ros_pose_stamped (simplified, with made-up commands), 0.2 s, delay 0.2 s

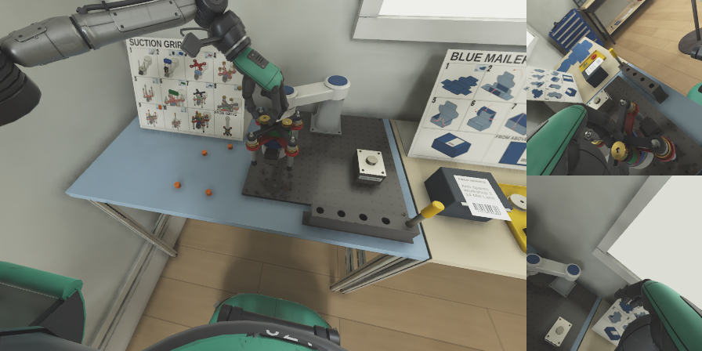R 478 -212 498, 0 0 -100, 100 0 0, 96, tips 15 -12 123, 21 106 124, 4 106 125, -13 107 122, -28 104 102. L 525 98 194, 0 1 -100, 16 99 1, 26, tips 15 -26 124, 25 -67 126, 6 -68 125, -10 -42 56, -22 -42 50. Base. Head 11 45. Camera 140 16 479, 59 14 -80, 19 -98 -3
right_pose: {position: {x: 0.4783, y: -0.2122, z: 0.4978}, orientation: {x: 0.707, y: 0.707, z: -0.001, w: 0.002}}
right_gripper: {position: 0.0960}
right_thumb: {thumb_x: 0.0149, thumb_y: -0.0120, thumb_z: 0.1231}
right_index: {index_x: 0.0211, index_y: 0.1056, index_z: 0.1242}
right_middle: {middle_x: 0.0039, middle_y: 0.1063, middle_z: 0.1253}
right_ring: {ring_x: -0.0125, ring_y: 0.1067, ring_z: 0.1216}
right_little: {little_x: -0.0281, little_y: 0.1044, little_z: 0.1022}
left_pose: {position: {x: 0.5253, y: 0.0976, z: 0.1938}, orientation: {x: 0.080, y: 0.997, z: 0.004, w: 0.002}}
left_gripper: {position: 0.0264}
left_thumb: {thumb_x: 0.0151, thumb_y: -0.0260, thumb_z: 0.1240}
left_index: {index_x: 0.0251, index_y: -0.0673, index_z: 0.1255}
left_middle: {middle_x: 0.0062, middle_y: -0.0676, middle_z: 0.1251}
left_ring: {ring_x: -0.0099, ring_y: -0.0417, ring_z: 0.0561}
left_little: {little_x: -0.0219, little_y: -0.0419, little_z: 0.0504}
base: {forward: 0.0000, left: 0.0000, turn_left: 0.000}
head: {pan: 0.194, tilt: 0.784}

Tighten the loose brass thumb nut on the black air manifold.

right_pose: {position: {x: 0.4779, y: -0.2129, z: 0.4977}, orientation: {x: 0.707, y: 0.707, z: -0.001, w: 0.002}}
left_pose: {position: {x: 0.5237, y: 0.0978, z: 0.1954}, orientation: {x: -0.316, y: 0.949, z: -0.002, w: 0.003}}
left_thumb: {thumb_x: 0.0152, thumb_y: -0.0262, thumb_z: 0.1240}
left_index: {index_x: 0.0248, index_y: -0.0670, index_z: 0.1257}
left_middle: {middle_x: 0.0061, middle_y: -0.0680, middle_z: 0.1253}
left_ring: {ring_x: -0.0100, ring_y: -0.0413, ring_z: 0.0560}
left_little: {little_x: -0.0215, little_y: -0.0419, little_z: 0.0504}
base: {forward: -0.0001, left: 0.0000, turn_left: 0.000}
